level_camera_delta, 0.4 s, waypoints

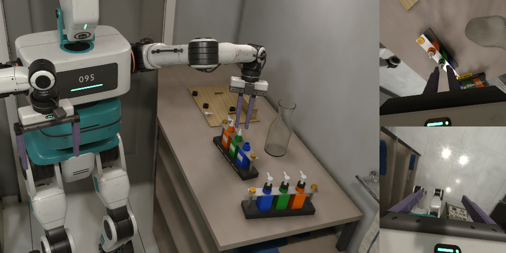R -297 831 955, 0 100 0, -87 0 -49, 128. L 282 933 1328, -3 95 -30, 100 1 -8, 23. Base. Camera 1088, 6 58 81, 100 -10 0

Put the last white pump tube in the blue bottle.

R500500500 L547473643499474499500 B500500500
